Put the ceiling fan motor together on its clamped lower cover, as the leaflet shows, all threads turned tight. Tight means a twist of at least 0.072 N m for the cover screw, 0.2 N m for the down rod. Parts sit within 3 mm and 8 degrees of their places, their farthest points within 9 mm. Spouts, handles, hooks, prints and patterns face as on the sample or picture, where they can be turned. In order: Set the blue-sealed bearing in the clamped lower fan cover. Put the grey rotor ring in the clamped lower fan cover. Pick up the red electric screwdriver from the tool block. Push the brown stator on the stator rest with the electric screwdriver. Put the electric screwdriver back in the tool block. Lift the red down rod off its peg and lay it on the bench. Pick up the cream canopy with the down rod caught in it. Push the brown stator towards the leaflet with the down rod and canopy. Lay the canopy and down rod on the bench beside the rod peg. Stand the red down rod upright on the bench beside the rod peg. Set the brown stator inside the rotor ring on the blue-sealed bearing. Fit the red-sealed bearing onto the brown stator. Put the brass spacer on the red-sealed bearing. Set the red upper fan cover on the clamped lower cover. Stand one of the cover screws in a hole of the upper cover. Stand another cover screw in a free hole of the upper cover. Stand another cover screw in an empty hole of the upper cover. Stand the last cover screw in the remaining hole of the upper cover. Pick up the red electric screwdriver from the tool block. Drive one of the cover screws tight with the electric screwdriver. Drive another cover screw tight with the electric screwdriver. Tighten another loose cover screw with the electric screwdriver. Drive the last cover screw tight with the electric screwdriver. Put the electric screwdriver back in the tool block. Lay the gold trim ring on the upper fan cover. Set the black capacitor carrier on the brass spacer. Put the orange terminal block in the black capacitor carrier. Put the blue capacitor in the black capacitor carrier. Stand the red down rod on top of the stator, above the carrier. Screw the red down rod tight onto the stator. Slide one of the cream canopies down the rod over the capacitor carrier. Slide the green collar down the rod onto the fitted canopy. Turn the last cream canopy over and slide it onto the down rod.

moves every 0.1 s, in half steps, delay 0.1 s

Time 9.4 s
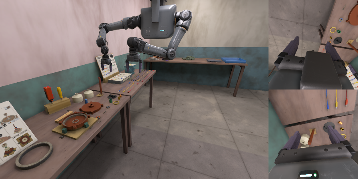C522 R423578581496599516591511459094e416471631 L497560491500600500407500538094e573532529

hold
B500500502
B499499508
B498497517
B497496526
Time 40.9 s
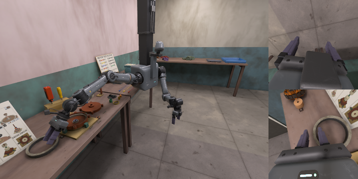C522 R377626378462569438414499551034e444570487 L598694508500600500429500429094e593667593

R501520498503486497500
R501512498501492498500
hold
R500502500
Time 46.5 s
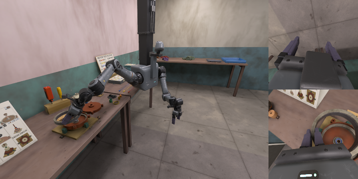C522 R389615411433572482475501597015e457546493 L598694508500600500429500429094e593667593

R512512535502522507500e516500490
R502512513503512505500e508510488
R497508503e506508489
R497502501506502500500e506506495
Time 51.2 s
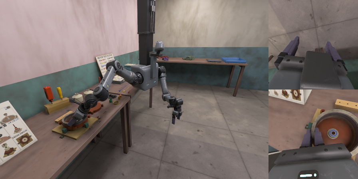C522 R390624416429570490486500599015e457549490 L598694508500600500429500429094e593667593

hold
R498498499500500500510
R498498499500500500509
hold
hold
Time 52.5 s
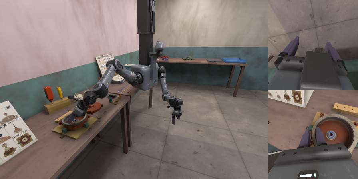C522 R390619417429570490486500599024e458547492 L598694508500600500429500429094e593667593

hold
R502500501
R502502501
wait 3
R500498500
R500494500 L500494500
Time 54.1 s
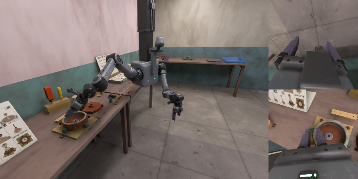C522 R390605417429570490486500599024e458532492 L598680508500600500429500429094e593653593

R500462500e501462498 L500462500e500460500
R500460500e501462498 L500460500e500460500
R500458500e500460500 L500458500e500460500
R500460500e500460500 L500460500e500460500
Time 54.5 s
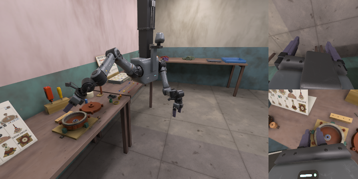C522 R390596417429570490486500599024e458524492 L598671508500600500429500429094e593644593

R500462500e501462498 L500464500e500460500
R500460500e501462498 L500462500e500460500
R500460500e500462500 L500460500e498460499
R500462500e500462500 L500460500e498460499
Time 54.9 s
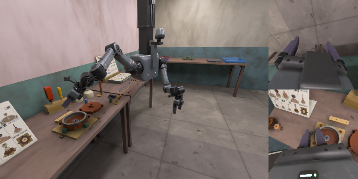C522 R390587417429570490486500599024e459515492 L598662508500600500429500429094e593635593

R500464500e499462497 L500464500e500460500
R500460500e501460498 L500460500e500460500
R500460500e500460500 L500460500e500460500
R500460500e500460500 L500460500e500460500
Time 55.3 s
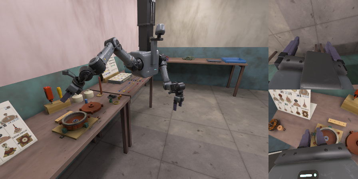C522 R390578417429570490486500599024e459506492 L598653508500600500429500429094e593626593

R500460500e500460500 L500460500e500460500
R500458500e500460500 L500458500e500460500
R500458500e500460500 L500460500e500460500
R500462500e501462498 L500462500e500460500
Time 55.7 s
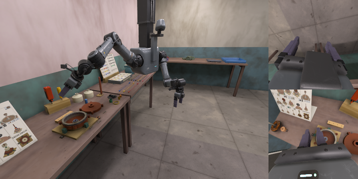C522 R390569417429570490486500599024e458497492 L598644508500600500429500429094e593617593

R500462500e501462498 L500462500e500460500
R500462500e500462500 L500460500e500460500
R500462500e498462499 L500462500e500460500
R500460500e500460500 L500460500e500460500
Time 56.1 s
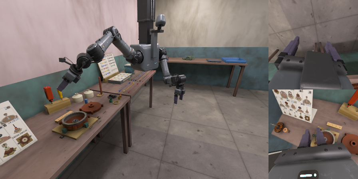C522 R390561417429570490486500599024e458488492 L598636508500600500429500429094e593608593

R500460500e501460498 L500462500e498460499
R500466500e499462497 L500466500e497462501
R500476500e497468497 L500476500e497466503
R499486502e499480497 L500486500e499478502
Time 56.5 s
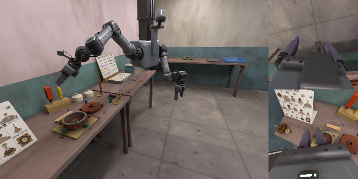C522 R390553416429570490486500599024e458480492 L598628508500600500429500429094e593600593

Re501492498 L500494500e500492500
hold
R500498500
hold
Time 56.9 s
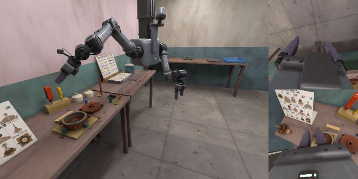C522 R390552417429570490486500599024e458479492 L598627508500600500429500429094e593599593

L500498500
B500500499
B500500491
B500500474
B500499457
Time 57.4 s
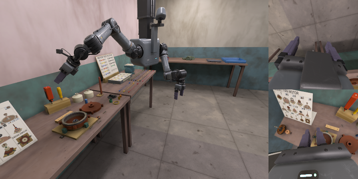C522 R384552422429570493490500599024e454479494 L595626506500600500427500432094e592599591

B501499446
B501499443
B500500449
B500500463
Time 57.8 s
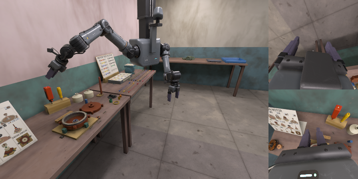C522 R356552447429570504506500600024e438479508 L578626496500600500417500445094e589599580

B500500481
hold
hold
hold
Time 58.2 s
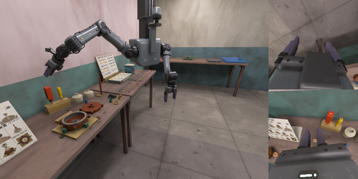C522 R351552453429570507509500600024e435479511 L575626494500600500415500447094e589599578

hold
hold
hold
R497504503492506498540
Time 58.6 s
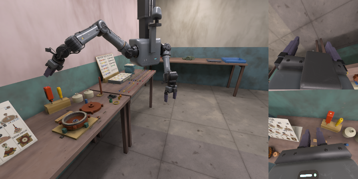C522 R351552453429570507509500600024e435479511 L574626494500600500415500447094e589599578

R493506508485512495500
R487510515480518491500
R482514517476522490500
R479514519476524490500
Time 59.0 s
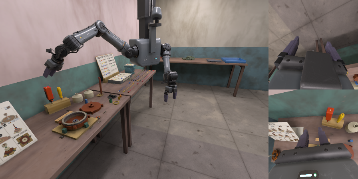C522 R348554456434575505523514596049e430480515 L574626494500600500415500447094e589599578

R481516521476526490500
R481516519476526490500
R479514519476526490500
R481514521476526490500
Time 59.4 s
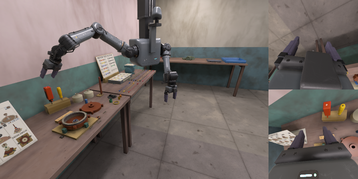C522 R344557460440580503542529586064e423483520 L574626494500600500415500447094e589599578

R481514521478526489500
R481514521478528489500
R481514519478528489500
R481514519480528490500
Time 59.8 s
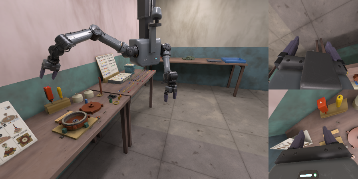C522 R340560465448585500562538569064e418487525 L574626494500600500415500447094e589599578

R481516519481528488500
R479514521481528488500
R481514521481528488500
R481514519483530488500
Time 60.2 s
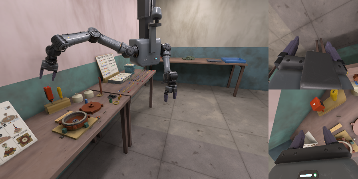C522 R335564470456590498578540548064e413491528 L574626494500600500415500447094e589599578

R481514519483530488500
R481514519483530488500
R481514521485530487500
R481514521485530487500
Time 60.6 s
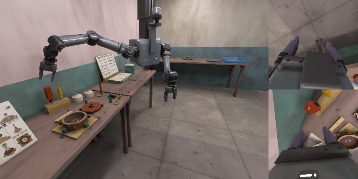C522 R331567474464593496590536523064e410497529 L574626494500600500415500447094e589599578

R481514519485532487500
R481514519487532488500
R481514521487532488500
R479514521488532486500
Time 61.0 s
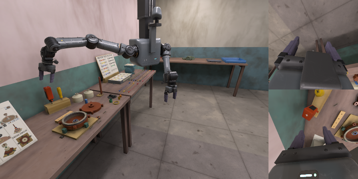C522 R327570479472596493596528496064e409504526 L574626494500600500415500447094e589599578

R479516521490532486500e506548462
R481514519490532486500
R481512519490532486500
R479514519492532487500
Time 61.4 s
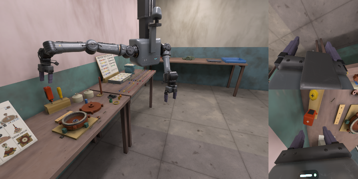C522 R323573483481598491594516471064e410515519 L574626494500600500415500447094e589599578

R481514519492532487500
R483514520492532485500
R482516517492532485500
R488520513495524490500
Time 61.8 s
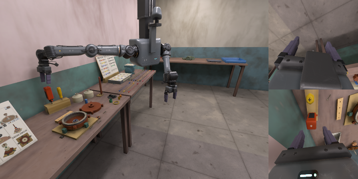C522 R319577487490599489585503448064e407520523 L574626494500600500415500447094e589599578

R494520506497514495500
R497514503499508497500
R497508501
R497502501500502500500
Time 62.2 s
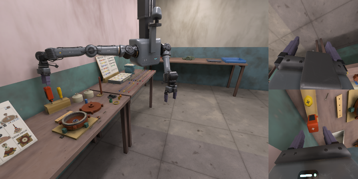C522 R318580488492599489581500442064e406521525 L574626494500600500415500447094e589599578

hold
hold
hold
R501510498
R499518497
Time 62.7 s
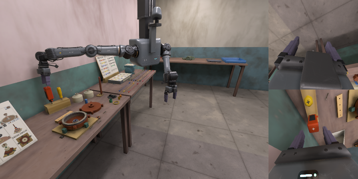C522 R318580488492599489581500442064e406521525 L574626494500600500415500447094e589599578

R499528497
R501534498
R501538498
R500536500
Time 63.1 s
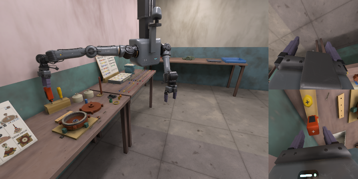C522 R318587488492599489581500442064e405523526 L574626494500600500415500447094e589599578

R500528500
R498520499
R498512499
hold
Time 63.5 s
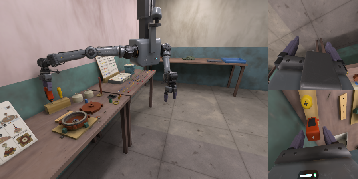C522 R318592488492599489581500442064e405525527 L574626494500600500415500447094e589599578

hold
R500498500500500500460
R500500500500500500460
R499500502500502500460
hold
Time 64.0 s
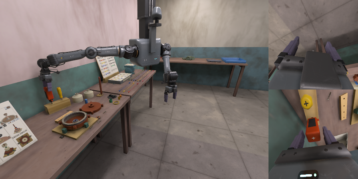C522 R318593488492599489581500441060e405525527 L574626494500600500415500447094e589599578

R500500500500500500460
R500500500500500500460
R500500500500500500490
R500500500500500500490
R500500500500500500490
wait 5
R500474500
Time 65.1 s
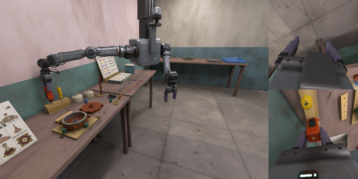C522 R318593488492599489581500441045e405525527 L574626494500600500415500447094e589599578

R500450500
R498436499
R498434499
R500434500497502501500
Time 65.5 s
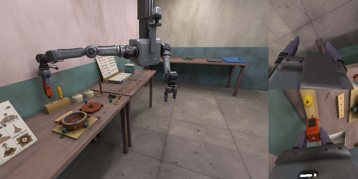C522 R318580488492599489581500441045e406522525 L574626494500600500415500447094e589599578

R499436497493506502500e503460503
R497438495486516504500
R499442491479524508500
R515458480477528507500
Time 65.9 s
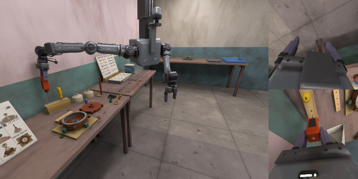C522 R317567487486597480574497432045e407512527 L574626494500600500415500447094e589599578

R531474470478528503500e496436551
R541490463479526502500e484452591
R542496461476526503500
R542500461474526502500
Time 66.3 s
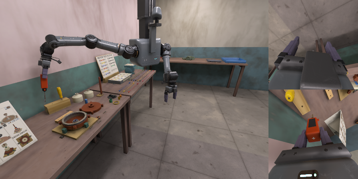C522 R325564479477592467558486420045e404502544 L574626494500600500415500447094e589599578

R540502460474526502500
R539502458472524502500
R539500456470524501500
R539502456471524499500
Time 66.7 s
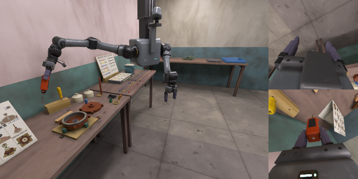C522 R334565470468583454542469415045e400509561 L575626494500600500415500447094e589599578

R537502455471522497500
R534502452470520497500
R532502451469520499500
R531502449470520497500
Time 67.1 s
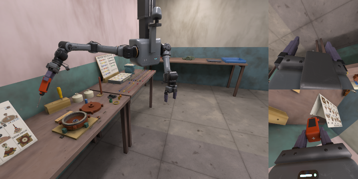C522 R342565460461572443527450418045e399519567 L574626494500600500415500447094e589599578

R529502448468520494500
R525500447468518494500
R523500447468516494500e500560494
R519500445468516494500e502584488
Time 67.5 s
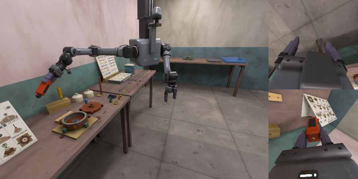C522 R347566448454559433513431429045e398529567 L574626494500600500415500447094e589599578

R520500443466516494500e506588481
R518500443466514494500e510584480
R516500444466512494500e515584471
R514498444465512491500e517570472
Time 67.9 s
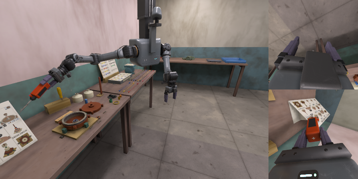C522 R351566435449544426502415448045e400548561 L575626494500600500415500447094e589599578

R516500444465510491500e518560470
R516500444465510491500e520556469
R514502448467508492500e524554466
R510510461475506494500e523548474
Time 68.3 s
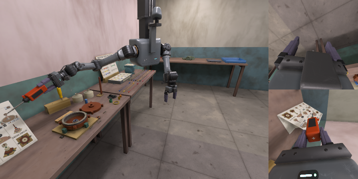C522 R354567423446528421492404472045e405561554 L575626494500600500415500447094e589599578

R507518477482504496500e515532486
R503514490e508514496
hold
hold
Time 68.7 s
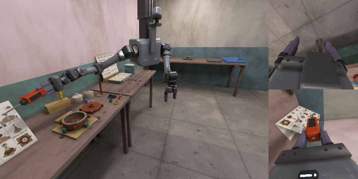C522 R355570420445523420490403479045e407565552 L575626494500600500415500447094e589599578

hold
B500500501
R500498500497500501500 B500500509
B500500524
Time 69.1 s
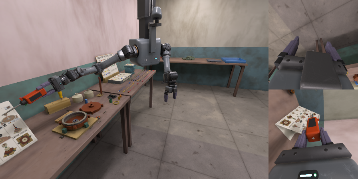C522 R357569419446522419490403480045e407565551 L575626495500600500416500446094e589599579

B500500540
B500500554
B500500563
B500500566
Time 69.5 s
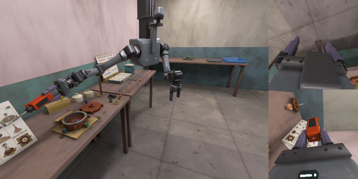C522 R387569394459522412494403479045e417565532 L591626503500600500425500434094e592599588

B500499564
B500499558
B500500548
B500500534
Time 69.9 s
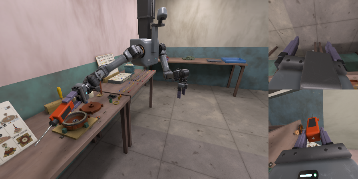C522 R427569372475522406498403478045e431565513 L608626515500600500438500422094e593599599

B500500517
hold
hold
hold
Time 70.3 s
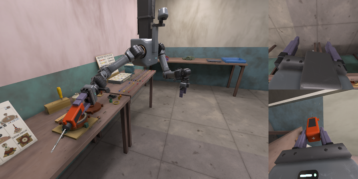C522 R433569369478522405498403478045e433565510 L610626518500600500440500420094e593599601

hold
hold
hold
L498504499
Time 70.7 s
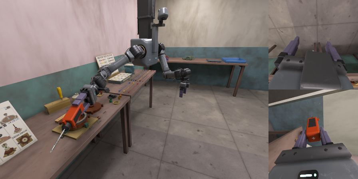C522 R433570369478522405498403478045e433565510 L610626518500600500440500420094e593599601

Re500506500 L500508500e500508500
L500510500e500512500
Re499512497 L500512500e501514498
Re499512497 L499516497e501516498
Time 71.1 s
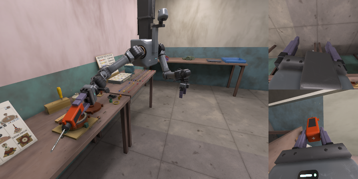C522 R433570369478522405498403478045e433567510 L610629518500600500440500420094e593601601

R500496500e499516497 L499520497e500520500
Re499518496 L500522500e500524500
Re499520496 L500524500e500526500
Re500522494 L500528500e500528500
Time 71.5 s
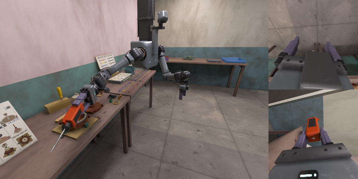C522 R433570369478522405498403478045e433571509 L610634518500600500440500420094e593606601

Re500526494 L500530500e500530500
Re501528492 L500532500e500534500
Re501528492 L500534500e500536500
Re501528490 L499538497e500538500
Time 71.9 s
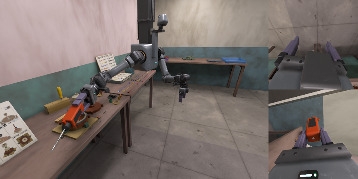C522 R433570369478522405498403478045e433577508 L610641518500600500440500420094e593613601

R501496498e501530490 L499540497e500540500
Re502530488 L500540500e500540500
Re502530488 L500540500e500540500
Re502530488 L500542500e500540500
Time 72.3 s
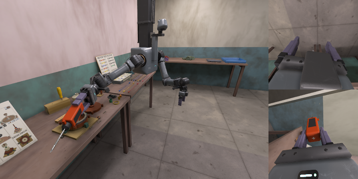C522 R433569369478522405498403478045e433583506 L610650518500600500440500420094e593622601

Re502530488 L500544500e500540500
Re502528486 L501546498e497540501
R498498499e504528487 L501546498e497542501
Re505528485 L498542499e500542500
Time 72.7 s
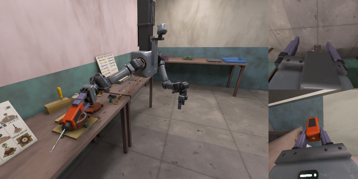C522 R433569369478522405498403477045e434590503 L610660518500600500440500420094e592631602

Re505528485 L498542499e500542500
Re505526485 L500540500e500540500
Re505524485 L500540500e500540500
Re505526485 L501538498e500540500
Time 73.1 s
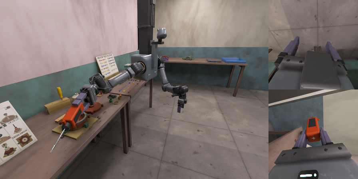C522 R433569369478522405498403477045e435596499 L610669518500600500440500420094e592641602

Re505526483 L501540498e500540500
Re507524483 L500540500e500540500
Re507522483 L500540500e500540500
Re507522483 L498538499e500540500
